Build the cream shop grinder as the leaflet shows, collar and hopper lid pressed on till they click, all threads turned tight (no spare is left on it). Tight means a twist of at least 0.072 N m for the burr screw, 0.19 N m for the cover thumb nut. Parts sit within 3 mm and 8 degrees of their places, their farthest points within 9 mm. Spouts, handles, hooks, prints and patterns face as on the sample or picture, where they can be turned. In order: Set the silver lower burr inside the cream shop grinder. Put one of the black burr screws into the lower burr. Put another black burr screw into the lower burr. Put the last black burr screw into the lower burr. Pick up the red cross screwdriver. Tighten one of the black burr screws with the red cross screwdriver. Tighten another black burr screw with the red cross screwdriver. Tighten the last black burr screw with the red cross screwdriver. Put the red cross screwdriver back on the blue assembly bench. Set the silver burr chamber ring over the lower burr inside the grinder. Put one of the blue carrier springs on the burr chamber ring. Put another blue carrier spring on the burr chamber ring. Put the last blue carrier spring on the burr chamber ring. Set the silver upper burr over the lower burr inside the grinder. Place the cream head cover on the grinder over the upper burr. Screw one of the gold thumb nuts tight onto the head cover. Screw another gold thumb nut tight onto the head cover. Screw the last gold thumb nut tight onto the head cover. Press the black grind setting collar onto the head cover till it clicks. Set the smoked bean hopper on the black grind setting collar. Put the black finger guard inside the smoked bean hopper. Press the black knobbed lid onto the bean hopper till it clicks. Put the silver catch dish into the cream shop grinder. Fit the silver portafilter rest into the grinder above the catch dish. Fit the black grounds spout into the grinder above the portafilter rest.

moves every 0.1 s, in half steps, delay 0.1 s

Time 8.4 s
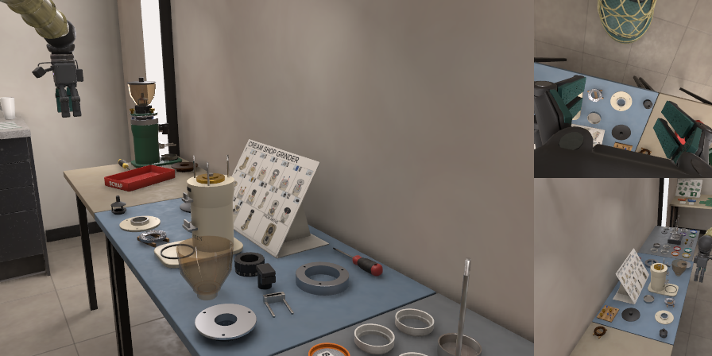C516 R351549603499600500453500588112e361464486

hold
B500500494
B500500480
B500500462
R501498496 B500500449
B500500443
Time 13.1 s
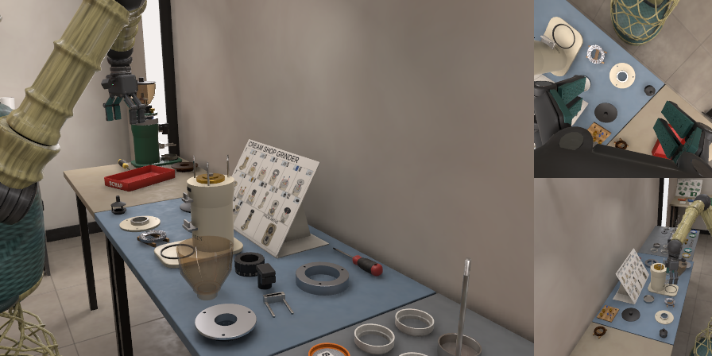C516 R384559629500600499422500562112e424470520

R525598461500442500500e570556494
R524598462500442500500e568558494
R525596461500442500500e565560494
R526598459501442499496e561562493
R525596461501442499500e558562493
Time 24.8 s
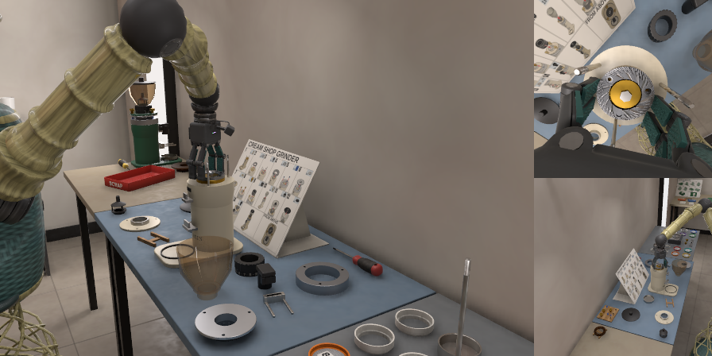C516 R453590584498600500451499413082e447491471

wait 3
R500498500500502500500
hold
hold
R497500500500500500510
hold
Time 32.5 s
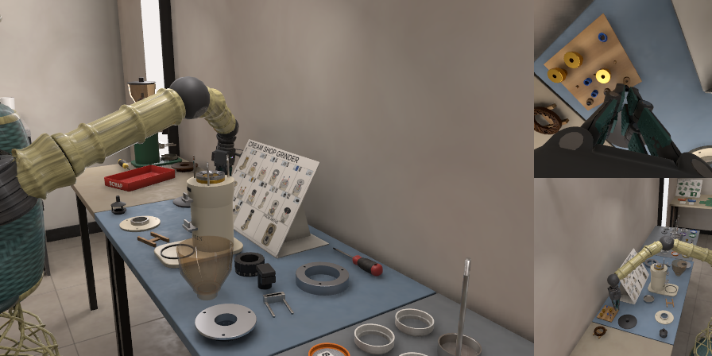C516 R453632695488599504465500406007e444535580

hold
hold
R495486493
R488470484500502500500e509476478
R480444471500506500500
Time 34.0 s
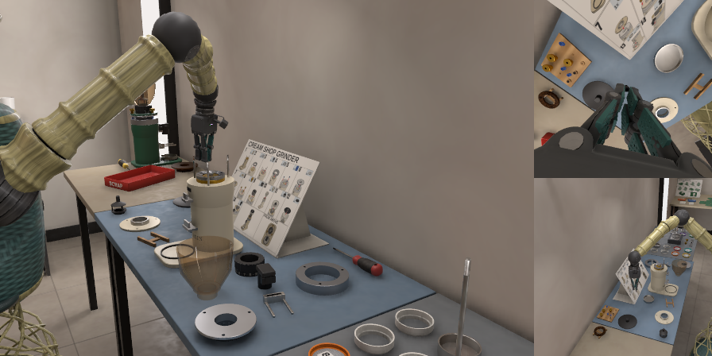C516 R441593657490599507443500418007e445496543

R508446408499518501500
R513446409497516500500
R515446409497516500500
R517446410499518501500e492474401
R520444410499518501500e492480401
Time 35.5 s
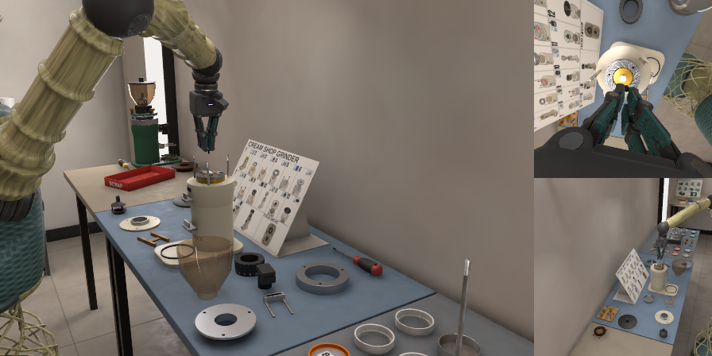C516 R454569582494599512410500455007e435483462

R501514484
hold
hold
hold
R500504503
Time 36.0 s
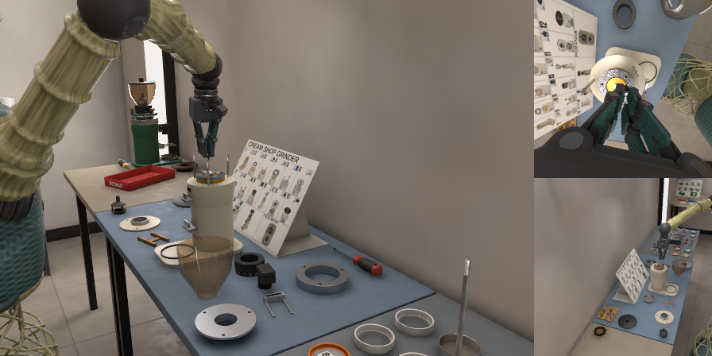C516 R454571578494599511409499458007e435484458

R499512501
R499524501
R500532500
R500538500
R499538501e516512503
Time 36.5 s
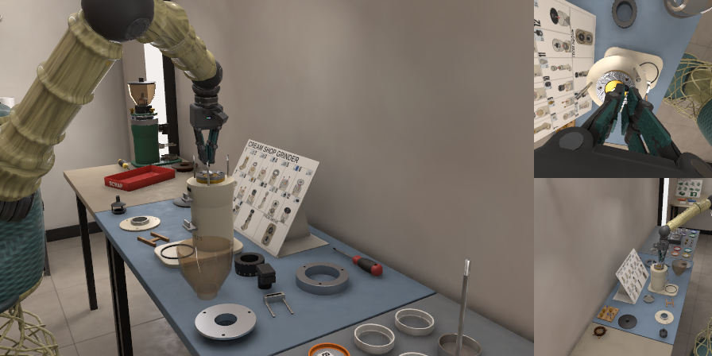C516 R454576578494599511409499458007e436484459

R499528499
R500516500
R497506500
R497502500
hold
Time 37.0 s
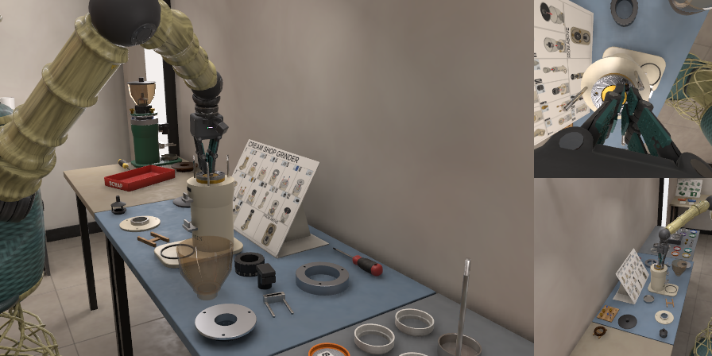C516 R454583578494599511409499458007e438486460

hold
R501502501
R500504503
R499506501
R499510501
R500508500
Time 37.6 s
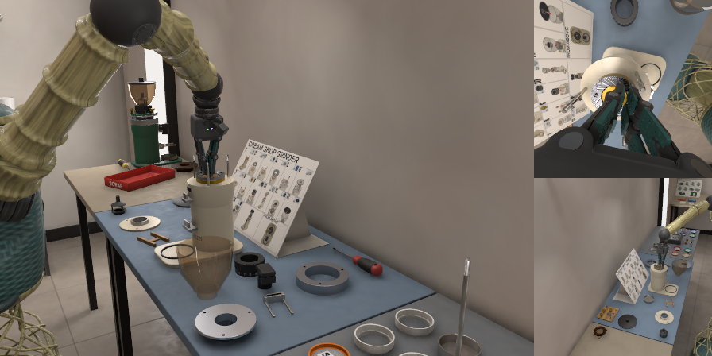C516 R454584579494599511409499458007e439486461

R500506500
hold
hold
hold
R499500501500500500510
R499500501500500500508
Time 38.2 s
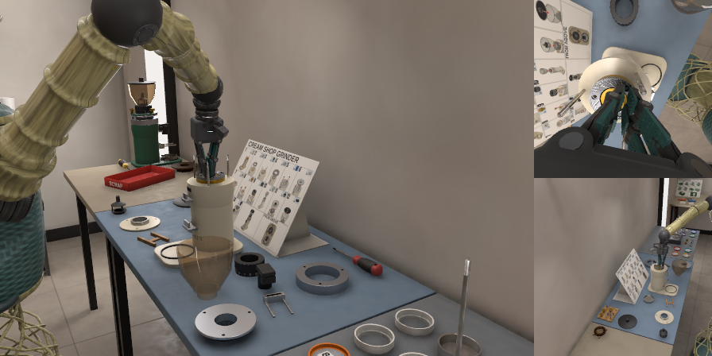C516 R454585579494599511409499458007e439487461

hold
R501500501
R501496501
R500488500
R497474500
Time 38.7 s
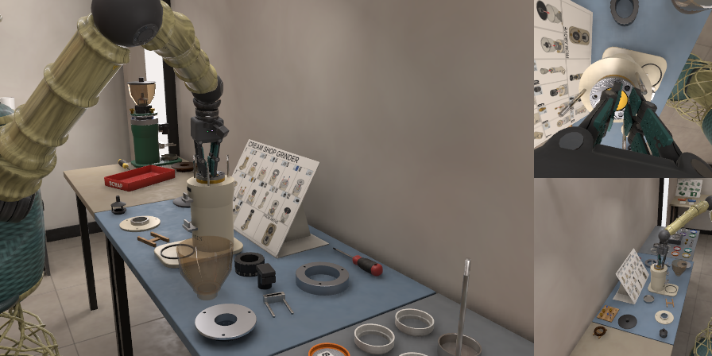C516 R454585579494599511409499458016e439486461

R497460500
R499454501
R500452500
R500458500
R499470501e495498493
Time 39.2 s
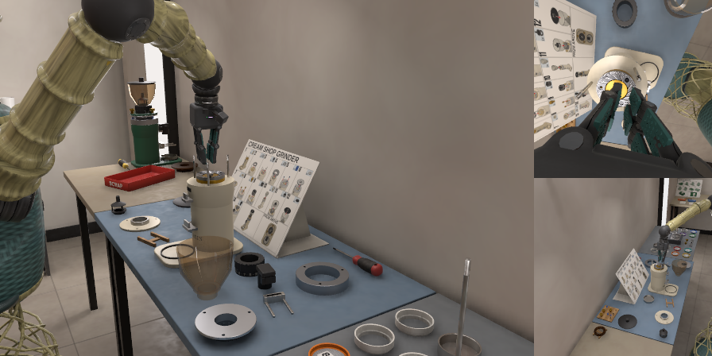C516 R454575579494599511409499458016e436484459

R499484501
hold
R500498500
hold
hold
R499494516
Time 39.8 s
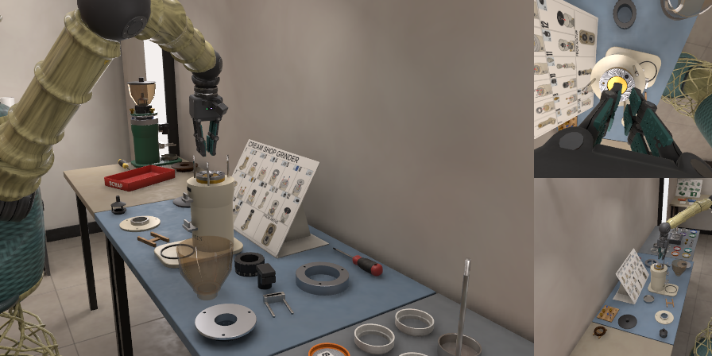C516 R454570579494599511410499457016e435484458

R497488536500502500500
R494482563500506500500
R494480584500506500500
R495484598501508499500e502474596
R494494602501508499500e502480602
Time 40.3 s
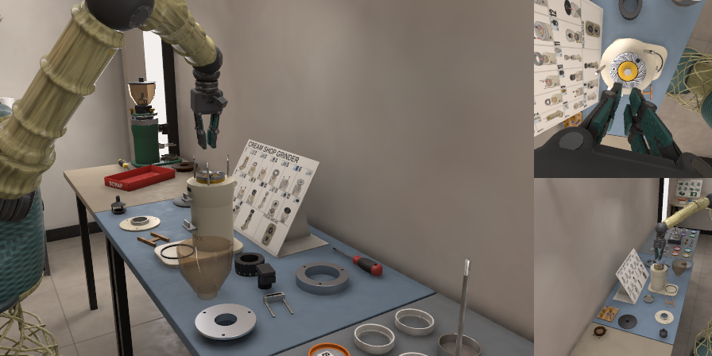C516 R453567591494599511408499460016e434479471

R494506602500508500500e502486605
R494516602500508500500e504494603
R493532599501508499500
R496546594503506500500
R496554591503506500500
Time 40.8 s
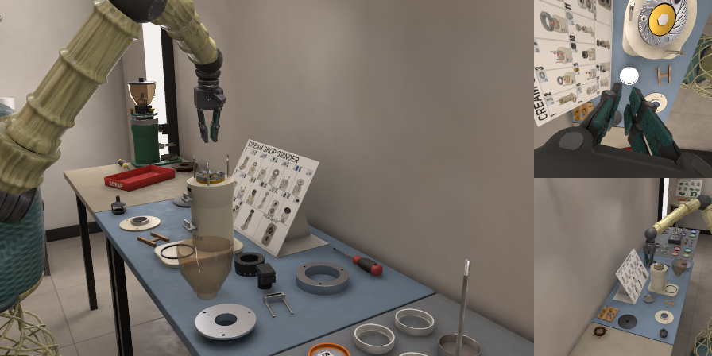C516 R452570619495599510405499468016e435475500

R496558591501508499500
R494558589501508499500
R494556589503506500500e506530592
R496556588503506500500e506536592
R496558588501508499500e502538593
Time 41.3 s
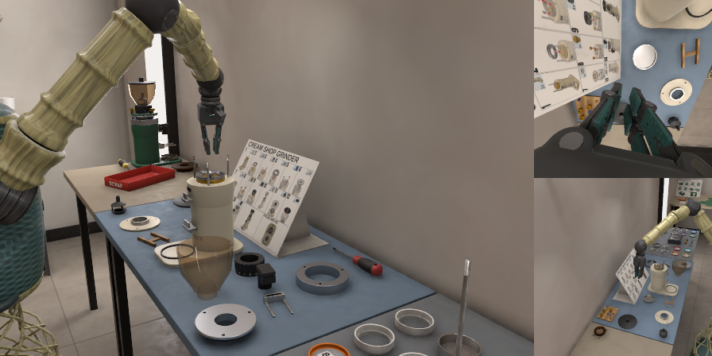C516 R450585644496599511404499474016e436481528

R494558589501508499500e496540594
R494556589501508499500e495542592
R496556588501506499500e493548591
R497558589503506500500
R496558591503508500500
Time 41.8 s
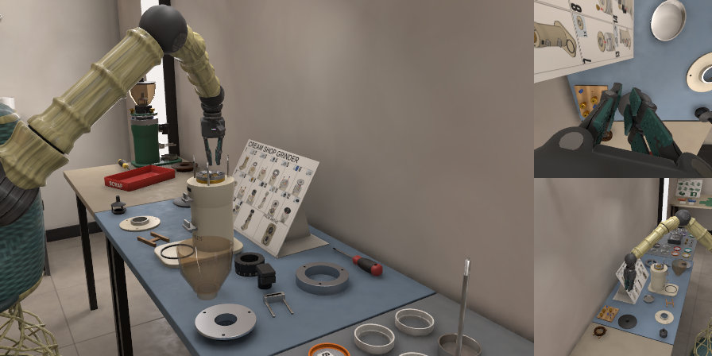C516 R449601669497599511402499480016e435493554

R497556589501508499500
R496556588501508499500
R496556588501506499503
R499556588501506499500
R497558589501508499500
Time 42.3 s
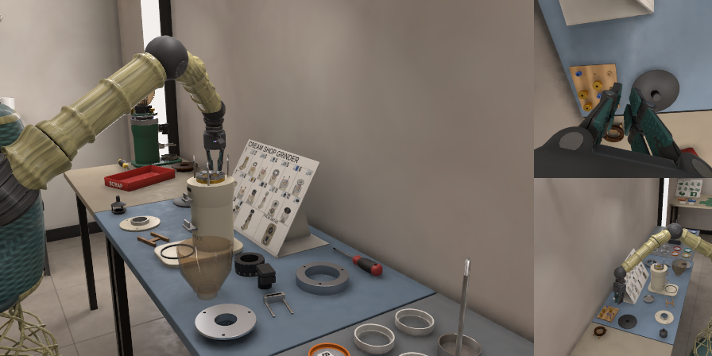C516 R447616694497599511401499487017e431511579

R497556587501508499500
R497550578501506499500
R499538558501504499500
R499524537
R501510517504502498500
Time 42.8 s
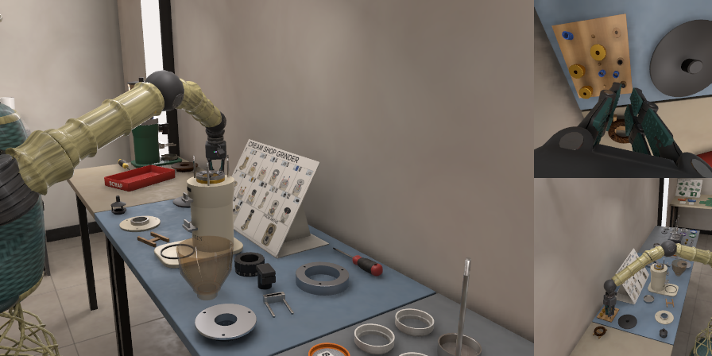C516 R446630716498599511400499492019e423534598

hold
hold
hold
R500506500
R503512500
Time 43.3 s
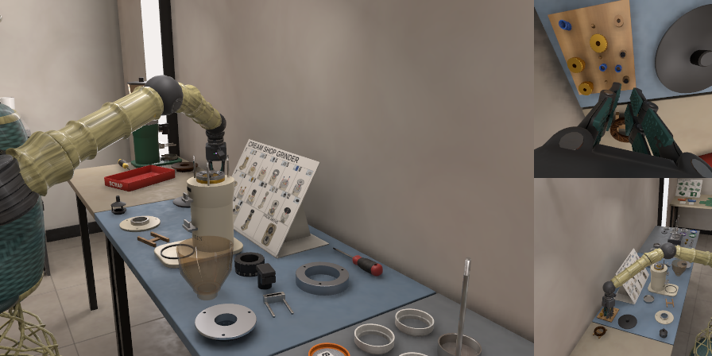C516 R446632718499599513400499493019e422536600

R503520500
R500524500e507518504
R500524500499500499500
R501522499
R500516500
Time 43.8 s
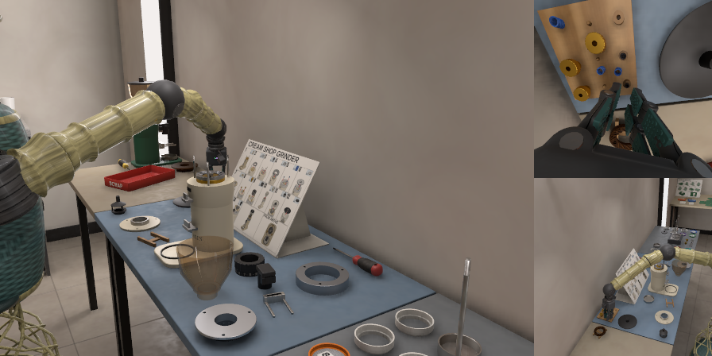C516 R446637718499599512400500493019e423539600

R500508500
R500502500
R500500500500500500481
hold
hold
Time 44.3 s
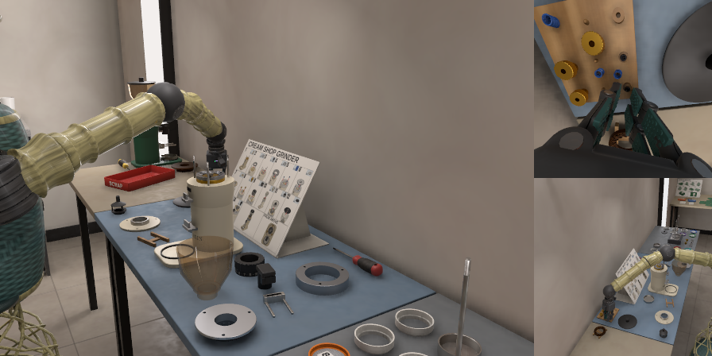C516 R447640718499599512400500493019e423541601

R500500500
hold
hold
R500494500
R500486500
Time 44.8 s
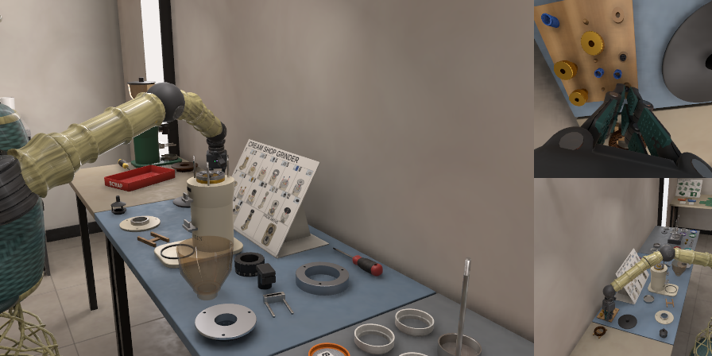C516 R447640718499599512400500493007e423541601

R499474499
R499468499
R500470500
R500478500
R500488500
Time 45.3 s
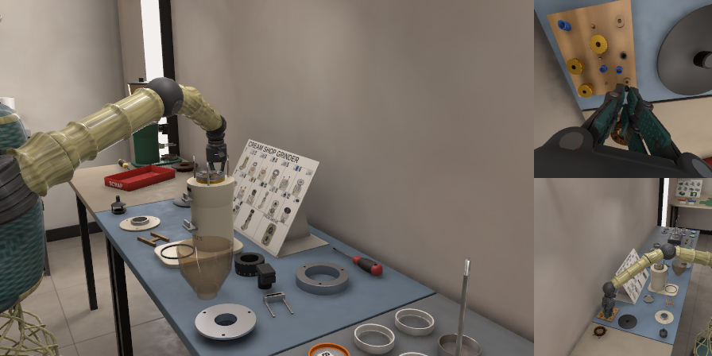C516 R447633718499599512400500493007e423537600

hold
hold
hold
R499490486500506500500
R500478467499512501500
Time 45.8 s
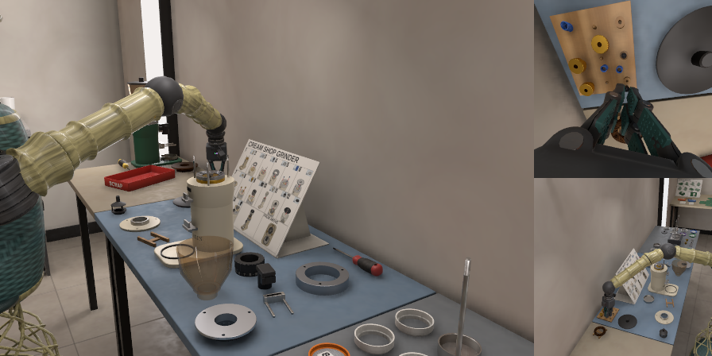C516 R446632718499599512400500494007e422536600

R503462443499522501500
R505452423499530501500
R504444409496532502500e511402434
R503442405496534502500
R504442406496534502500
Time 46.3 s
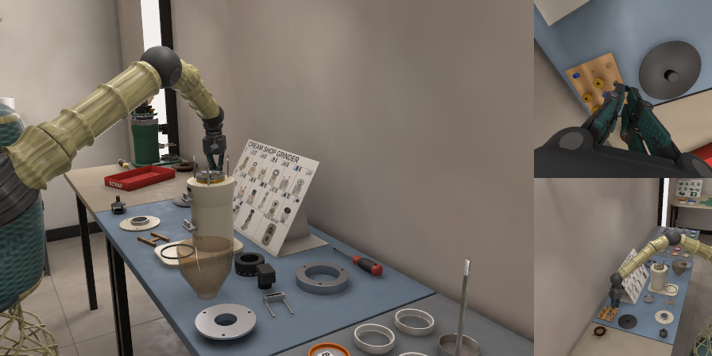C516 R447620699501599511402499519007e425515587

R504442406496536502500
R504442406496536502500
R505442405496536502500
R504442406497534503500
R504442406497534500500
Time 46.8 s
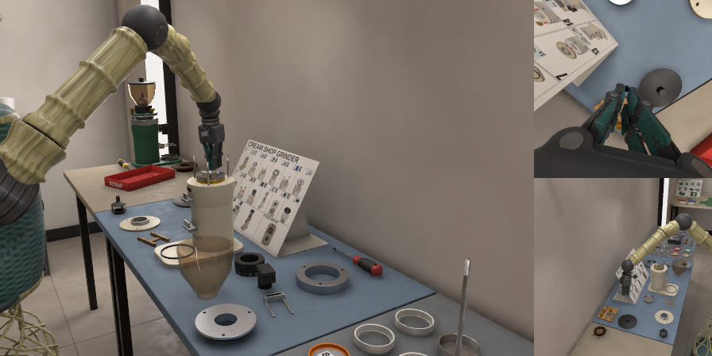C516 R449604673504600508414499550007e420490568

R505442405497536500500e468432431
R504440406497536500500e467438429
R504442406497536500500
R504442406497536500500
R503442408497534500500
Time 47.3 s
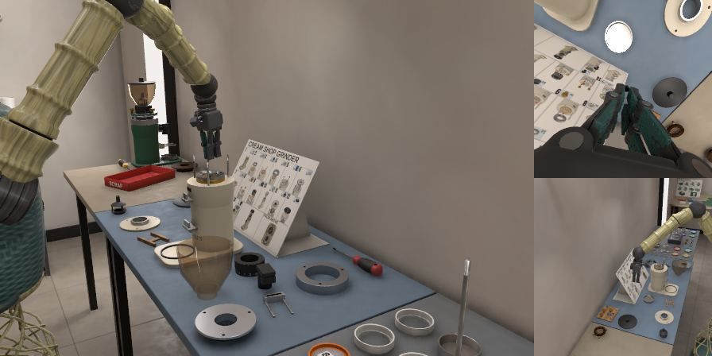C516 R450589647506600506436500576007e411471548

R505442408497534500500
R505442408499536499500
R504442406499536499500e449458432
R503442405499536499500e449462432
R505446405499536499500
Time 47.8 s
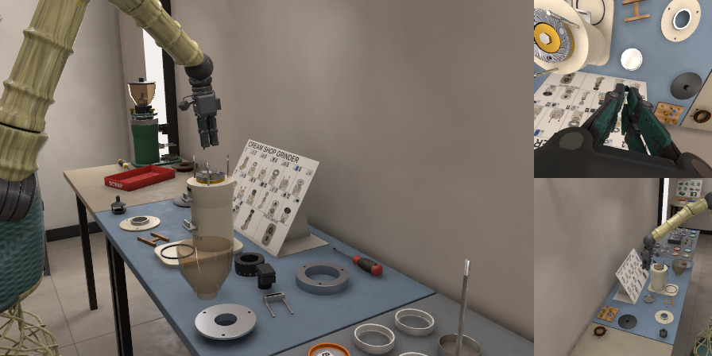C516 R451573621509600503465500593007e397458529

R505458402499536499500
R505474402499536499500
R504498415499532499500
R505518426499528499500e477492471
R506526440499524499500e515500454
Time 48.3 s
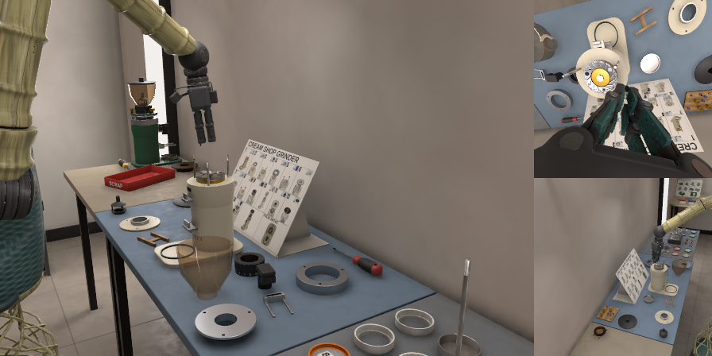C516 R452567595510599500496500600007e383450513

R503526455499518499500e534504450
R501520472499510499500e527504468
Re512502487
R499500501
hold
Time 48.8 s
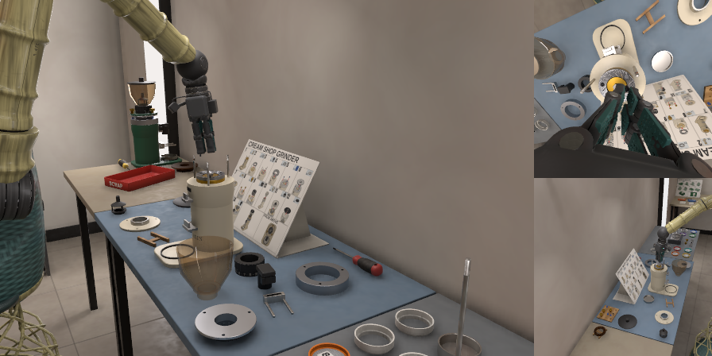C516 R453572587511599498508501600007e388450504

hold
R500506500
R500514500
R500524500
R500532500
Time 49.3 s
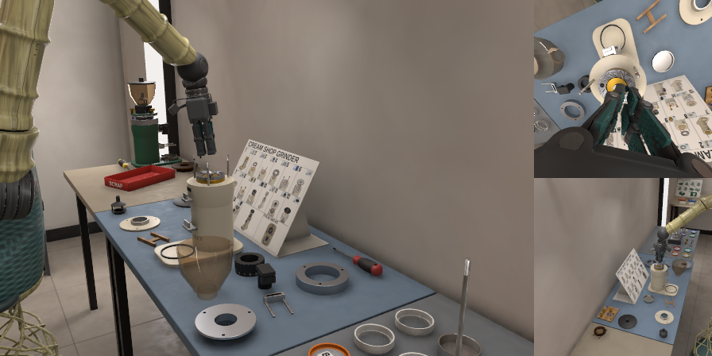C516 R453574587511599498508501600007e388451505

R500538500
R499538501501502499500
R499530501
R499516501
R499506499
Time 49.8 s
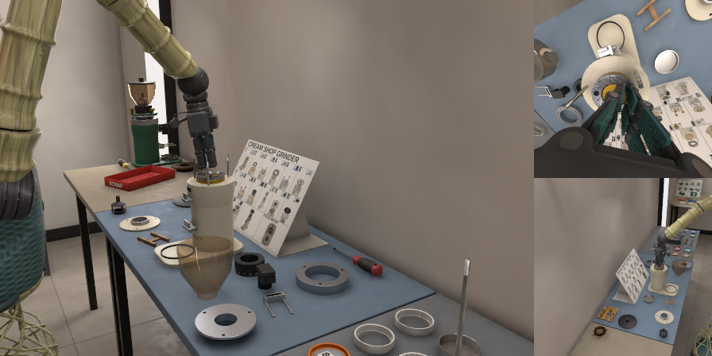C516 R453583587512599498509501600007e390452510

hold
hold
hold
R500502500
R500504500
R500508500
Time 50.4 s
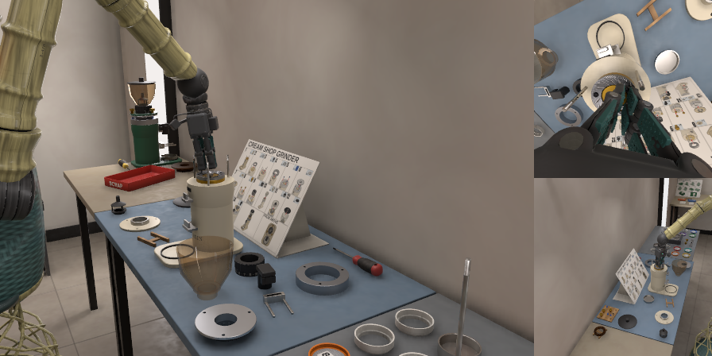C516 R453584587512599498509500600007e391452510

R499510501
R499508501
R500504500
R500502500
hold
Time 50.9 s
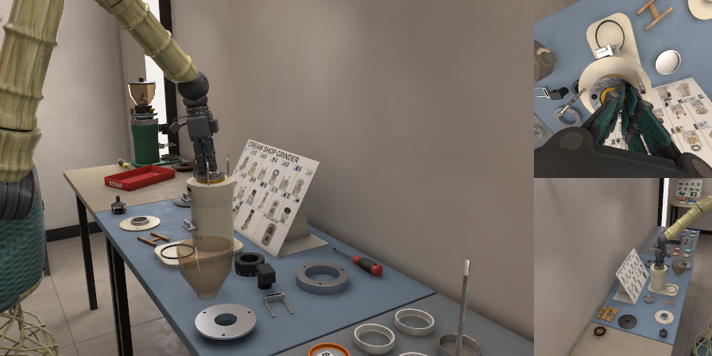C516 R453586587512599498509501600007e391452512

hold
hold
R500500500500498500510
R500500500500498500508
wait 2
R500496500
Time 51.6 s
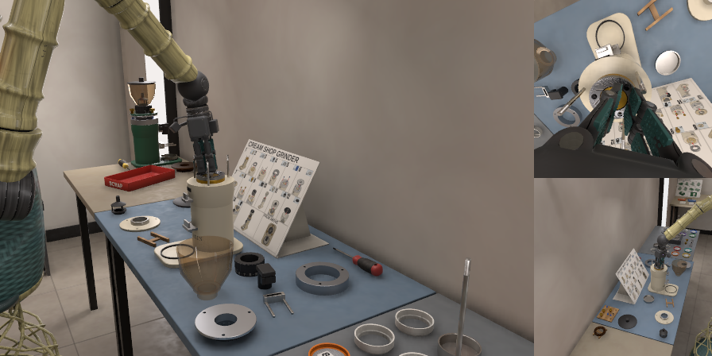C516 R453586587512599499508500600015e392452512

R499490499
R499476499e499498480
R499460501e494496473
R500452500e487494475
R500450500e485494478
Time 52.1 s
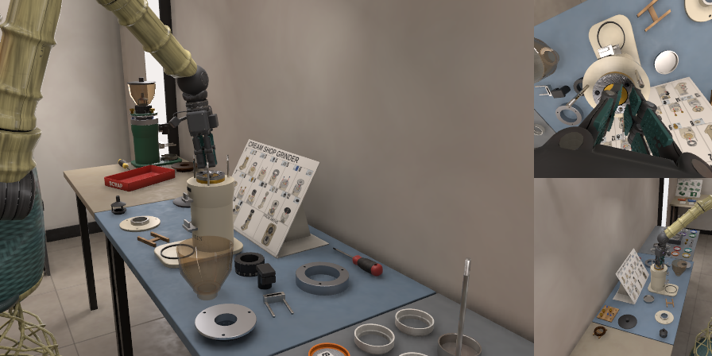C516 R453580587512599499508500600016e391452508

R499458501e489496479
R499472501e499500480
R500484500
hold
hold
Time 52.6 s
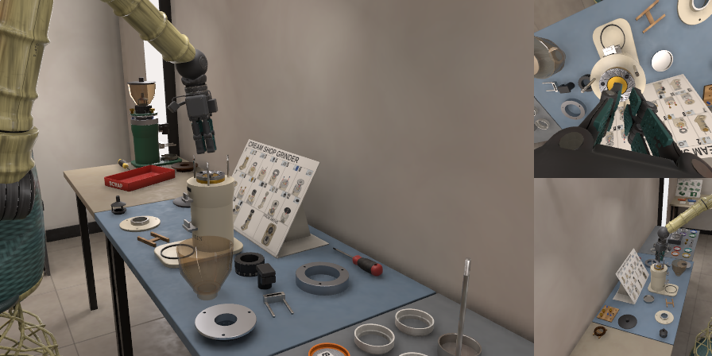C516 R453571586512599499508500600016e388451502

hold
hold
R499494516501494501500
R499486537503486503500
R500482565503474503500
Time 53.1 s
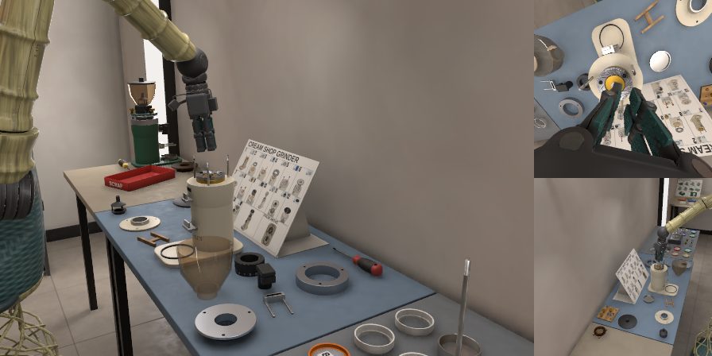C516 R453570589511599500504500600016e389451502

R500482589504464501500
R501492603507458501500e564524528
R499504605507456501500e572532533
R501524603508458500500e571536543
R499540602508458500500e569540552
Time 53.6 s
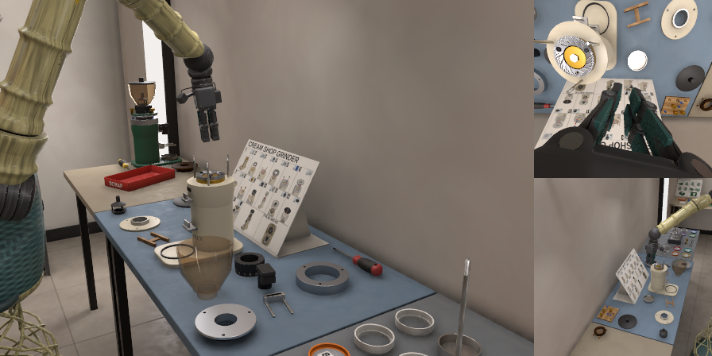C516 R453568614508599508469495595016e403456509

R498548603508458500500
R499550602510458498500
R499552599511460497500
R498552598511460497500
R499552599511460494500
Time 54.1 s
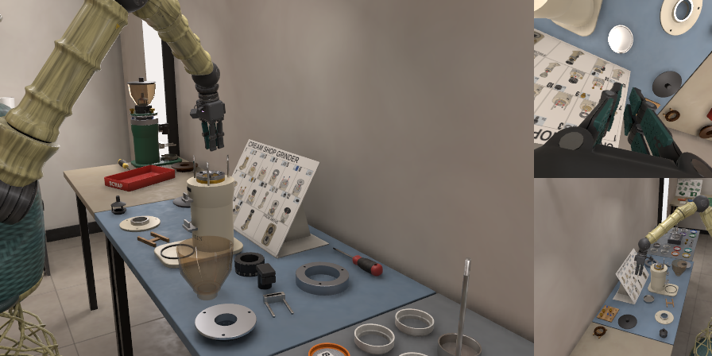C516 R453580640505598517438490578016e420469526

R501554600511460494500e552562561
R499554599511460494500e552568561
R499556596512460492500e544568562
R499560594511462491500e537568563
R496562594511462491500
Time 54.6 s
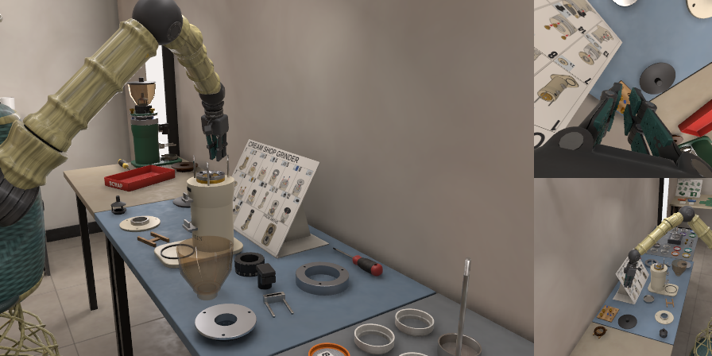C516 R453596669501596528411488544016e434486544

R499564594511464491500
R500566592512464490500
R499568588512466490500
R498574579511470491500
R498580571511472491500
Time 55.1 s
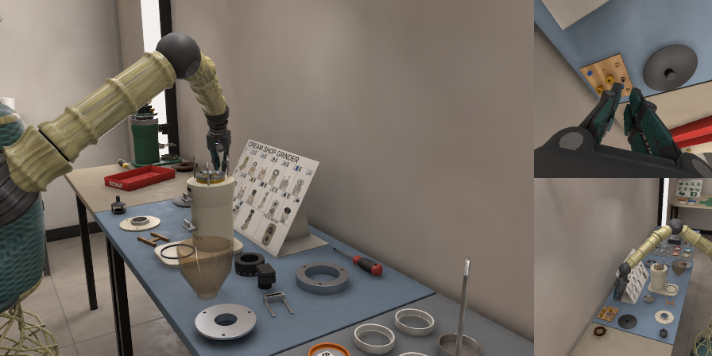C516 R452614694498593536401494511016e441507563

R497580562508476491500e516584547
R499562545507482493500e512566535
R500540530507488495500
R498518514
hold
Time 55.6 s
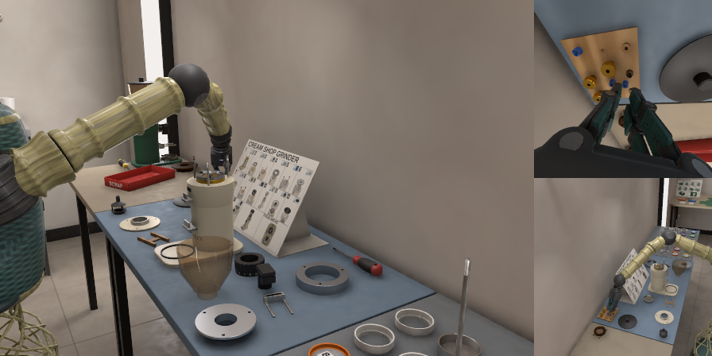C516 R452630707496591541400499494016e445526574

hold
hold
R500504500
R500510500
R497520500
R497524500
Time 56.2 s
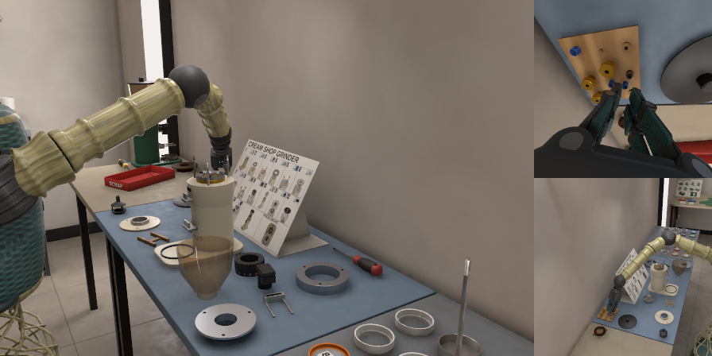C516 R452631707496591542400499493016e445527575

R500526500
R500522500
R499516499
R499510499
R500504500
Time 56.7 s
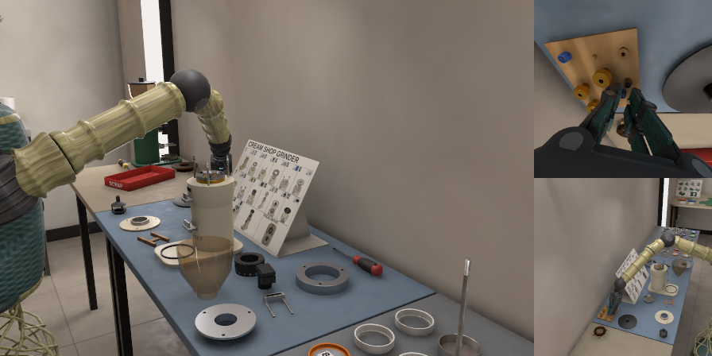C516 R452638707496591542400499493016e445530576

hold
R500498500499500499484
hold
R500500500500500500500
hold
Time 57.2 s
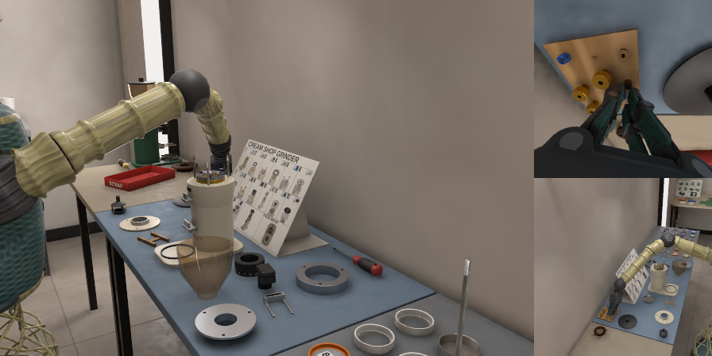C516 R452638707497591541400500493008e445530577

R500500500
hold
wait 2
R500494500
R500488500
R499476499
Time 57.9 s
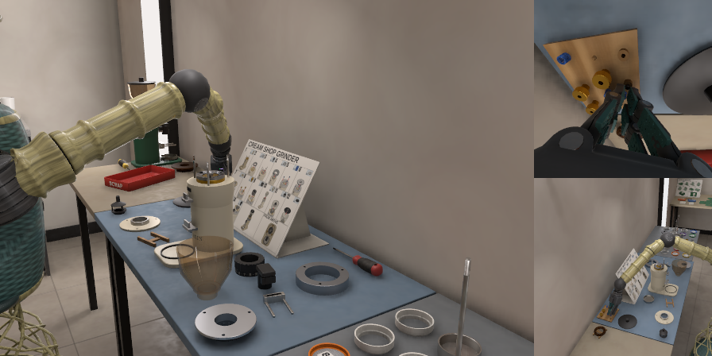C516 R452638707497591542400499493007e445530576

R499466499
R500468500
R501476501
R501488501
hold
